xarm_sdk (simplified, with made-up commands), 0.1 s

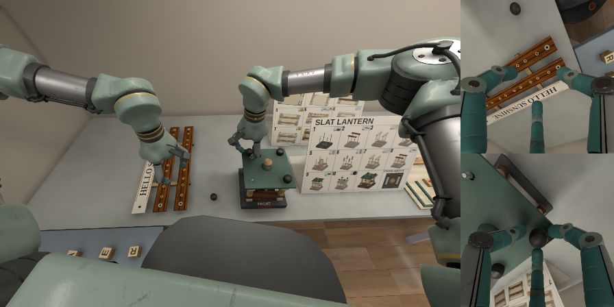R 489 -2 979, 0 -1 -100, 91 41 -1, 36, tips 0 -26 146, 22 13 146, -23 13 147. L 362 237 998, -1 0 -100, -98 -19 1, 62, tips 0 39 147, 34 -19 147, -34 -19 146. Base. Head 8 50. Camera 102 13 1430, 63 9 -77, 14 -99 0
right.set_servo_cartesian([489.2, -2.0, 978.7, -179.6, 0.3, 114.4])
right.set_gripper_position(213)
right.move_thumb(0.0, -25.6, 146.4)
right.move_index(22.3, 12.9, 146.4)
right.move_middle(-22.6, 13.2, 146.8)
left.set_servo_cartesian([361.7, 236.9, 998.4, 179.7, 0.0, -79.3])
left.set_gripper_position(368)
left.move_thumb(0.0, 38.5, 146.6)
left.move_index(33.9, -19.3, 146.9)
left.move_middle(-33.6, -19.5, 146.5)
base.move(0.0, 0.0, 0.0)
head.move(8.1, 50.4)

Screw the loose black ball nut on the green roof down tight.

right.set_servo_cartesian([489.6, -2.0, 979.1, -179.8, 0.3, 114.4])
right.set_gripper_position(186)
right.move_thumb(0.0, -21.6, 146.4)
right.move_index(19.3, 10.9, 146.4)
right.move_middle(-18.6, 10.2, 146.8)
left.set_servo_cartesian([361.7, 236.8, 998.5, 179.7, 0.0, -79.3])
left.move_thumb(0.0, 38.6, 146.3)
left.move_index(33.5, -19.3, 146.5)
left.move_middle(-33.5, -19.3, 147.0)
